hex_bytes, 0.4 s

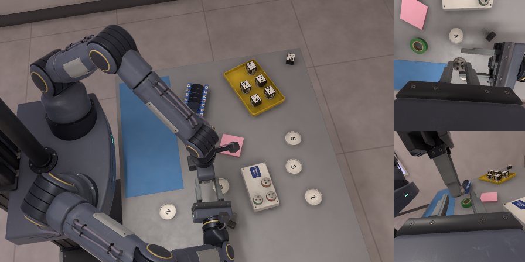R -52 1183 476, -14 1 99, 96 25 13, 48. L -55 1159 489, 0 100 1, 13 1 -99, 27. Base. Camera 1326, -6 87 48, 100 7 0

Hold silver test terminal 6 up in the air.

8008008008008008009067F88C38268027FC809D5A800800800
